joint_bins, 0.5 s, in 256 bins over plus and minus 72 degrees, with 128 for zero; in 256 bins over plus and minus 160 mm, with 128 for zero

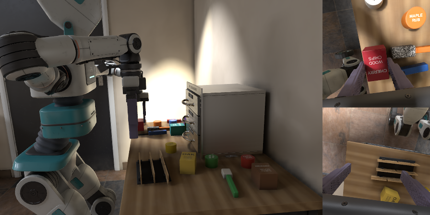R joints 141 77 -125 127 -73 95 -132, 330 -330 209, 0 0 -100, 0 100 0, 128. L joints 92 72 -102 130 -96 82 -34, 339 291 72, 0 0 -100, 100 -2 0, 55. Torso joints 290. Base. Camera 354 -1058 417, 9 98 -20, 99 -10 -4

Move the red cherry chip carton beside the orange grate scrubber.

128 128 128 128 128 128 128 255 124 127 126 127 124 125 130 102 128 128 128 128
